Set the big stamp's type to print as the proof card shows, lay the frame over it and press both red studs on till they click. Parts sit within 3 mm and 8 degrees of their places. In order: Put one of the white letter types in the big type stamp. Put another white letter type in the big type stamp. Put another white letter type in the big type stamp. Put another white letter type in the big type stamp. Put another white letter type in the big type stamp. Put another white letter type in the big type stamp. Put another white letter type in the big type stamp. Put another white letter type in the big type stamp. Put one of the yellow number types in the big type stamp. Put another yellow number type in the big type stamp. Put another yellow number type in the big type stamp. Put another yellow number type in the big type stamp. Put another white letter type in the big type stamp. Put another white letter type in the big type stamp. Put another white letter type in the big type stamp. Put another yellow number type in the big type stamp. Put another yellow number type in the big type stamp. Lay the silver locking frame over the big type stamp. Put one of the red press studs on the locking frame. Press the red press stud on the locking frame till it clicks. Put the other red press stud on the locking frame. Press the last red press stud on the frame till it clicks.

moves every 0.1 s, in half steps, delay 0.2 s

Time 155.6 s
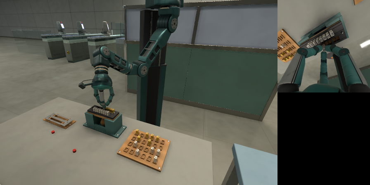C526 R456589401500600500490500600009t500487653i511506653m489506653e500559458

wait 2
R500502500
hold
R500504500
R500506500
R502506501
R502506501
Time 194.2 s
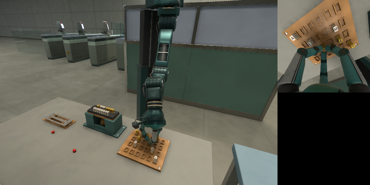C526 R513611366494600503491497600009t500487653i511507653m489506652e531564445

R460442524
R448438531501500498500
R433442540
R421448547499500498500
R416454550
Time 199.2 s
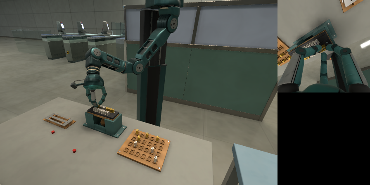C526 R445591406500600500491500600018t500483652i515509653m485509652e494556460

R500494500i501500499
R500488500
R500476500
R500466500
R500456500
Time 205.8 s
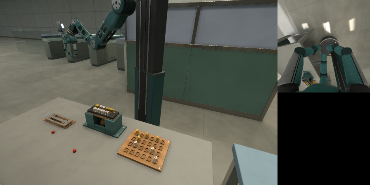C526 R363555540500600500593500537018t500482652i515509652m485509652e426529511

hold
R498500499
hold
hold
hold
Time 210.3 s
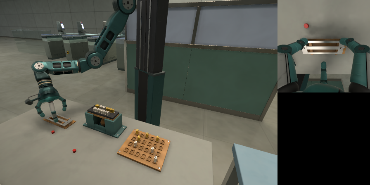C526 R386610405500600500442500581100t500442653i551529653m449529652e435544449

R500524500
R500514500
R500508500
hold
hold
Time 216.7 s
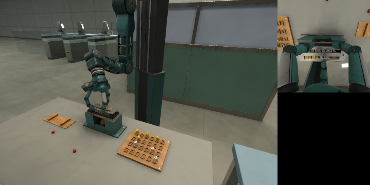C526 R451591395494599487440507580065t500462651i531518651m457525653e477559469

R501502502
R501502504
R501502502
R500502500501500498500
R499502498502500499500
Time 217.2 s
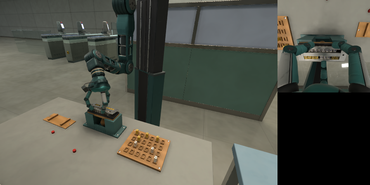C526 R452592396494599487440507580065t500462651i530518651m457525653e477559470

R497502495504500499500
R499502496507500498500
R499504498510500494500
R499504498514500493500
R499502498516500494500
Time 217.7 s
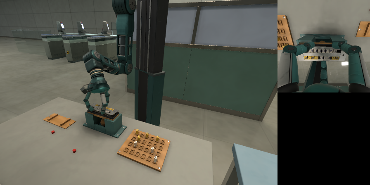C526 R451593395496600492440504580065t500462651i530518651m457525653e475559466

R500502500510500494500
hold
hold
R500498500
hold
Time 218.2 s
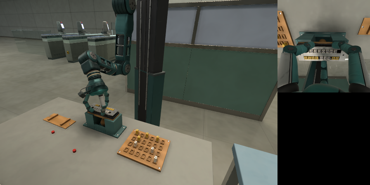C526 R451593395500600500441500581065t500462651i530518651m457525653e473559462

hold
R500502500
R500504500
R500504500
R500504500
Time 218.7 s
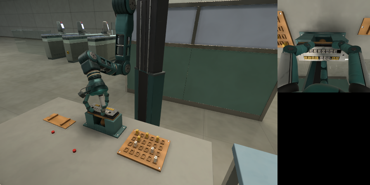C526 R451593395500600500441500580065t500462651i530518651m457525653e473559462

R500506500
R500506500
R500504500
hold
R500502500
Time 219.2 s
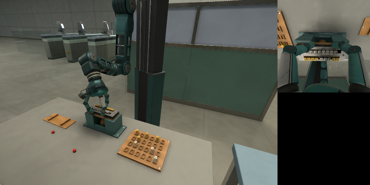C526 R451595395500600500441500580065t500462651i530518651m457525653e473559463

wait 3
Rt500503499i493496498m515491497
Rt500497500i501501500m509495499
Rt500490501i510506501m502499500
Rt500488501i513507501m499500500
Rt500489501i513507501
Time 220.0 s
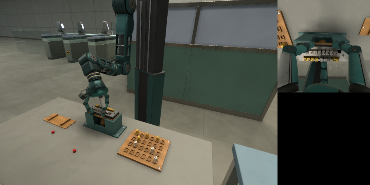C526 R451595395500600500441500580067t500460651i532518652m457525653e473559463

Rt500495500i507504500
Rt500499500i502501500
Rt500501500
R500494500
R500484500
R500476500
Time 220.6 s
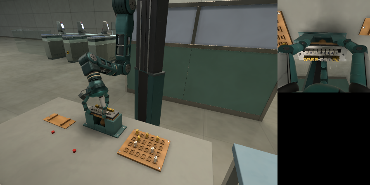C526 R451595395500600500441500580085t500449652i544526653m456525653e473559463

R500474500
R500474500
R500474500
R500480500502500501500
hold
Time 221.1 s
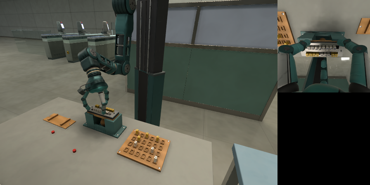C526 R451589395500600499441501581085t500449652i544525653m456525653e472559461

R500498500
hold
hold
R495502488t500506500i495497500m505497500
R486502474t500511500i490494500m510494500
R478504461500498500500t500512500i490494500m510494500
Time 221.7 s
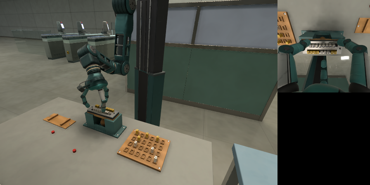C526 R451587395500600500441500581085t500450652i544525653m456525653e471558459

R472506449t500512500i489494500m511494500
R465512437500498500500t500512500i489494500m511494500
R461520429t500512500i489494500m511494500
R461530429498498499500t500512500i489494500m511494500
R464538434498496501500t500503499i496498499m504498499
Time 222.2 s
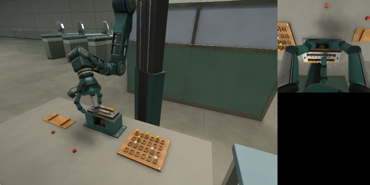C526 R445588383500600501440499580052t500466653i530518653m470517653e465556450

R467550439t500510497i487493495m513493495
R470558444498498501500t500503500i496498500m503498500
R473556453498498499500t500506498i492496497m508496497
R479548463t500498501i503502502m497502502
R485536473498498501500t500498501i502501501m498501501
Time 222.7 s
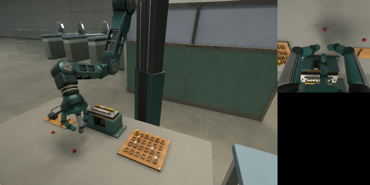C526 R436600366500600501438500578022t500480651i516509650m484509650e457549436

R489524480i503502502m497502502
R494512490
R499504498
hold
hold
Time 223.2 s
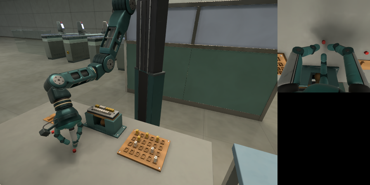C526 R432609358500600500437500577026t500478652i518511652m482511652e453544429

R497506495
R496514491
R498522493
R499524498
R500524500
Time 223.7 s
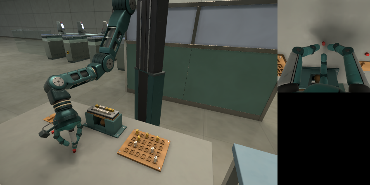C526 R431611357500600500437500577026t500478652i518511652m482511652e453543427

R500524500500500500500
R500522500
R500516500
R500512500
R500508500
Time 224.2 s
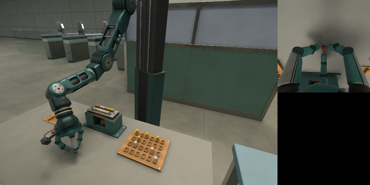C526 R431617357500600500436500577026t500478652i518511652m482511652e452542426

hold
hold
Rt500502500i498499500m502499500
Rt500505500i496498500m504498500
hold
Rt500505500i496498500m504498500
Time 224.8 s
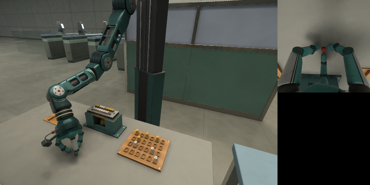C526 R431619357500600500436500577024t500479652i518510652m482510652e451541425

Rt500504500i496498500m504498500
Rt500504500i496498500m504498500
Rt500505500i496498500m504498500
Rt500502500i499500500m502499500
Rt500501499i497498498m503498498
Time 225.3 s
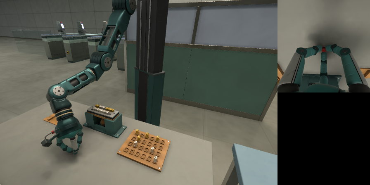C526 R431619357500600500436500577012t500486653i513507653m487507653e451541425

hold
hold
Rm502499499
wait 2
R500496500
R502490501
R505478505
R511466511
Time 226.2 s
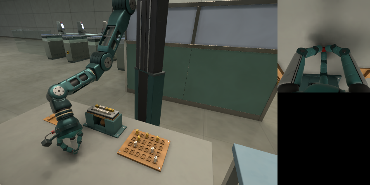C526 R431618357500600500436500577011t500486652i512507652m488507652e452542426

R522454518
R532446525
R541438534
R547434540
R552436545
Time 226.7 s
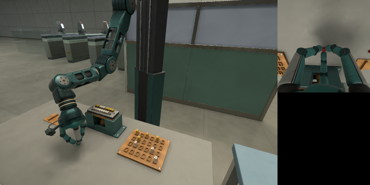C526 R436609361500600499437500577011t500486652i512507652m488507652e457547433

R555440548
R559448551
R563458552
R566470555
R565480557
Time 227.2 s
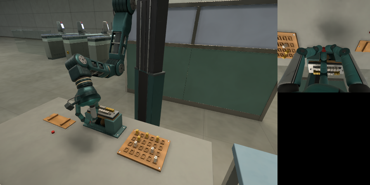C526 R450592374499600499437500577011t500486652i512507652m488507652e466554445

R559492551
R551500543
R539506533
R527510522
R513510512t500502499i499498499
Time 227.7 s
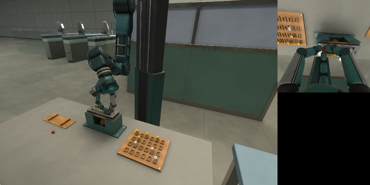C526 R467587389499600499437500577011t500486652i512507652m488507652e475559460

R503510503
R500508500
R500506500
hold
hold
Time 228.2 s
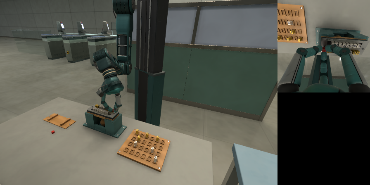C526 R470590391500600500437500577011t500487652i512507652m488507652e475559463

hold
R501502498
R499504498
R498504499
R500504500
R500506500
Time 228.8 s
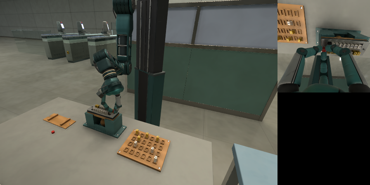C526 R470590391500600500437500577011t500487652i512507652m488507652e476559463

R500508500
R500508500
R500506500
hold
hold
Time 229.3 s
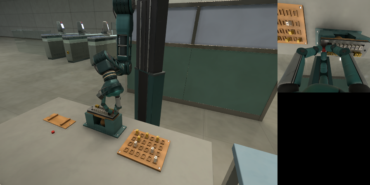C526 R470592391500600500437500577011t500487652i512507652m488507652e476559463

R500500500
hold
Rm501499499
Rt500501500i499499500m501500500
Rt500499500i501500500m499500500
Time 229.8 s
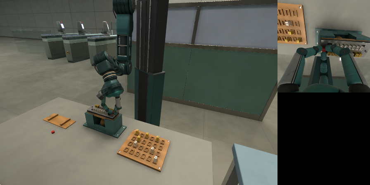C526 R470592391500600500437500577011t500487652i512507652m488507652e476559464

Rt500498500i501501500m499501500
Rt500498500i502501500m498501500
Rt500498500i502501500
hold
R500496500
